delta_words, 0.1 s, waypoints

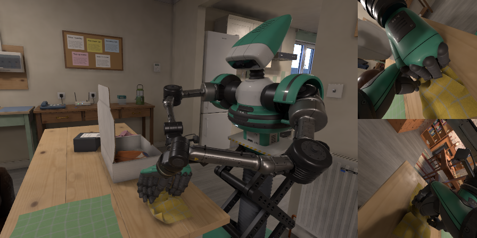R 8 379 601, -20 97 -12, 46 -1 -89, 0, tips 13 49 121, 22 48 125, 2 49 127, -13 47 121, -27 49 109. L -67 379 558, -20 98 -9, 47 1 -88, 0, tips 15 -53 122, 21 -65 126, 5 -39 121, -12 -48 122, -28 -50 109. Base. Camera 1205, 1 21 98, 100 -3 0

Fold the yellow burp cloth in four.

R right 1 up 16 away 1 tipaway 0t503507497i498493497m503492496r500501501 L up 15 tipaway 0t502491496i500513496m500497502r500499500l500499500 B500500500
